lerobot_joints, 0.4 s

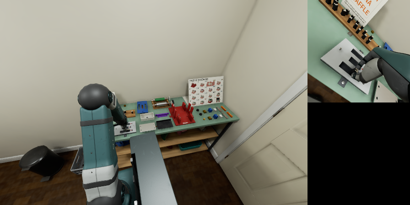R joints 96 34 123 -4 -2, 21 -467 43, 0 17 -98, -8 -98 -17, 4, tips 16 33 125, 16 61 125, 7 44 70. Torso joints 637. Base. Head -105 41. Camera -82 91 797, -20 -73 -66, -97 26 0
{"j1.pos": 96.5, "j2.pos": 34.2, "j3.pos": 123.1, "j4.pos": -4.3, "j5.pos": -2.0, "grip.pos": 5, "thumb_x.pos": 15.7, "thumb_y.pos": 33.2, "thumb_z.pos": 124.5, "index_x.pos": 15.7, "index_y.pos": 61.1, "index_z.pos": 125.3, "middle_x.pos": 6.8, "middle_y.pos": 44.2, "middle_z.pos": 69.7, "t1.pos": 637.5, "forward.pos": 0.0, "left.pos": 0.0, "turn_left.pos": 0.0, "pan.pos": -105.1, "tilt.pos": 41.3}

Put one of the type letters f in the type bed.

{"j1.pos": 96.4, "j2.pos": 34.1, "j3.pos": 125.0, "j4.pos": -9.3, "j5.pos": -2.0, "grip.pos": 0, "thumb_x.pos": 16.2, "thumb_y.pos": 36.6, "thumb_z.pos": 123.7, "index_x.pos": 16.0, "index_y.pos": 58.4, "index_z.pos": 124.6, "middle_x.pos": 6.7, "middle_y.pos": 44.0, "middle_z.pos": 70.3, "t1.pos": 637.5, "forward.pos": 0.0, "left.pos": 0.0, "turn_left.pos": 0.0, "pan.pos": -105.1, "tilt.pos": 41.3}
